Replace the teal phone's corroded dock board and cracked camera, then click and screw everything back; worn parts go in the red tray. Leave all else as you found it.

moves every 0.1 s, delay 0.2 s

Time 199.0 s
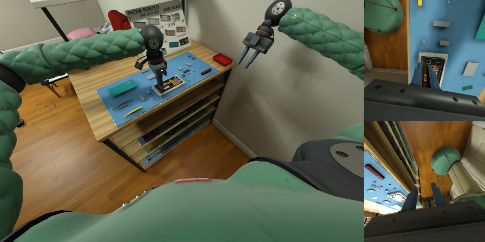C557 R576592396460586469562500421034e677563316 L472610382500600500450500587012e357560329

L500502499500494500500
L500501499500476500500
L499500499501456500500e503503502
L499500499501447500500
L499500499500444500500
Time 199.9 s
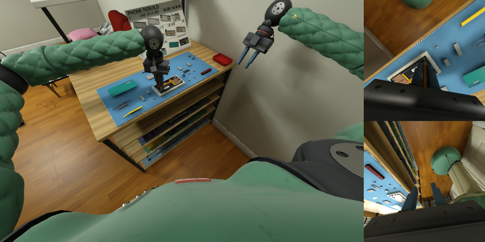C557 R576592396460586469562500421034e677563316 L472611383500600500400500507012e358563329

L499500499500445500500
L499500499499444500500
L499500499500445500500e504507502
L499500498500445500500
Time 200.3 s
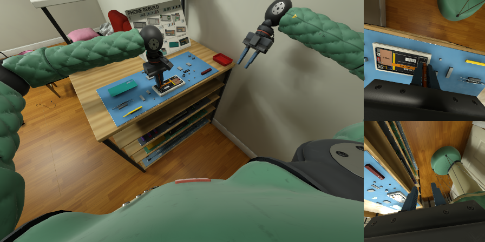C557 R576592396460586469562500421034e677563316 L472611383500600500427500431012e358564329

L499500498500445500500
L500500498500445500500e505505503
L500500499500445500500
L500500499500444500500
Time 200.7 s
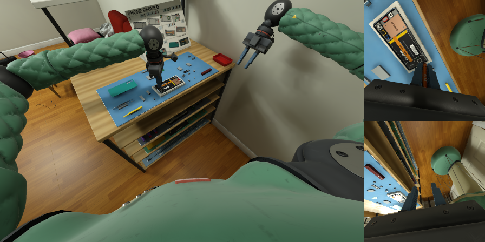C557 R576592396460586469562500421034e677563316 L472611382500600500501500400012e358567329

L500500499500445500500
L500500499500445500500e504508502
L500500499500446500500
L500500499500445500500
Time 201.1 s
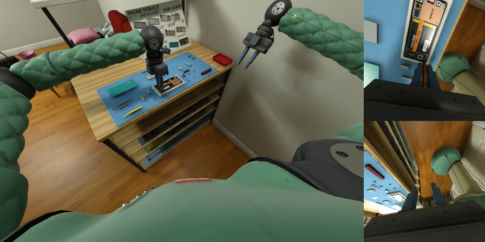C557 R576592396460586469562500421034e677563316 L472611382499600500575500434012e358569329

L500500499501445500500
L500500499501445500500e503507501
L500500499500444500500
L500500499500445500500
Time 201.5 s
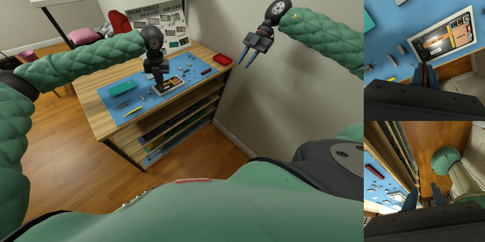C557 R576592396460586469562500421034e677563316 L472611382500600499600500509012e359572329

L500500499501445500500
L499500499501444500500e505511501
L499500499500446500500
L499501499500447500500e504509501
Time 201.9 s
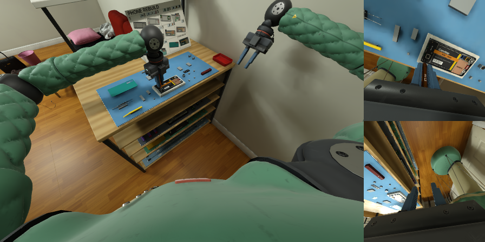C557 R576592396460586469562500421034e677563316 L472611382500600500559501580012e360575329

L500500499501461500500
L500500499501477500500
L500501499500490500500
hold
